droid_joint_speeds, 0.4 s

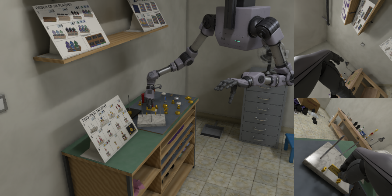R joints 8 31 62 77 -59 -94, 439 -435 99, 18 -1 -98, 53 85 9, 0, tips 16 40 124, 21 51 126, 5 51 125, -12 43 55, -28 40 51. L joints -30 12 136 0 -20 0, 421 286 427, 76 4 -65, -65 20 -73, 96, tips 15 12 123, 26 -105 124, 5 -106 125, -16 -106 122, -40 -102 103. Torso joints 681. Base. Camera 1437 1214 975, -47 -80 -38, -85 52 -4

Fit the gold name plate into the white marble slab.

[0.07, -0.03, -0.14, 0.01, -0.04, -0.13, 1.00, 0.000, 0.000, 0.000, 0.000, 0.000, 0.000, 0.000, 0.000, 0.000, 0.000, 0.000, 0.000, 0.000, 0.000, 0.000, 0.00, 0.00, 0.00, 0.00, 0.00, 0.00, 0.00, 0.000, 0.000, 0.000, 0.000, 0.000, 0.000, 0.000, 0.000, 0.000, 0.000, 0.000, 0.000, 0.000, 0.000, 0.000, 0.000, 0.000, 0.000, 0.000]
